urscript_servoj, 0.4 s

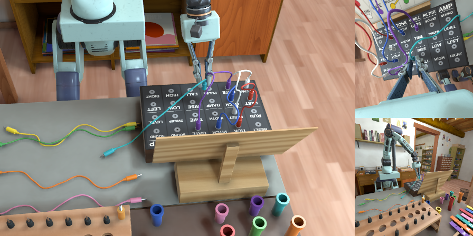R joints -2 19 52 123 -48 37 87, 382 312 136, 34 10 -93, 2 -99 -10, 11. Torso joints 264. Base. Camera 1192 105 933, -64 11 -76, 11 99 5
servoj([-0.0350, 0.3316, 0.9117, 2.1425, -0.8358, 0.6428, 1.5233])
rq_move(235)
set_torso([0.264])
set_base([0.000, 0.000, 0.0000])

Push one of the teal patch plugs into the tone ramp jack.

servoj([-0.3187, 0.3756, 0.7410, 2.1939, -1.2801, 0.6621, 1.8580])
rq_move(255)
